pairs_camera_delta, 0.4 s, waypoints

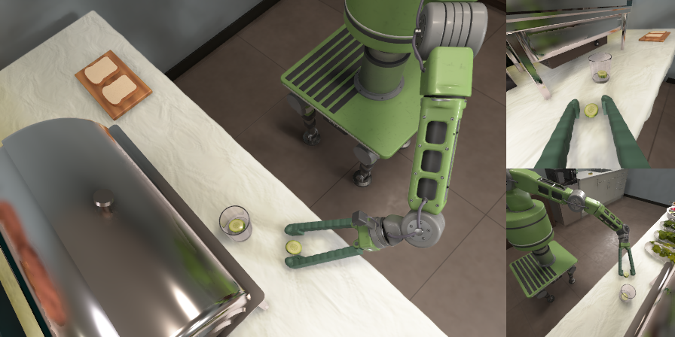R 107 202 900, -76 26 59, 3 -90 44, 60. Camera 927, -14 -44 -89

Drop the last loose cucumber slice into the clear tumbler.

position x=-1 y=-1 z=-3 rotation rx=-0.2 ry=+0.0 rz=-0.2 grip=-27
